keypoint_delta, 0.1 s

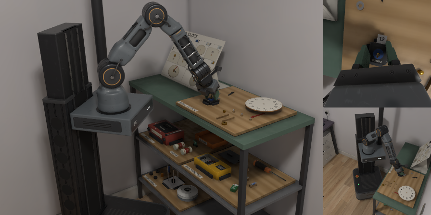R 223 710 1814, 34 82 45, 80 0 -60, 42. Base. Camera 765, -1 39 92, 100 4 0

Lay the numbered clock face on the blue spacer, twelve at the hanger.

R501480500491501506512499490 B500500500
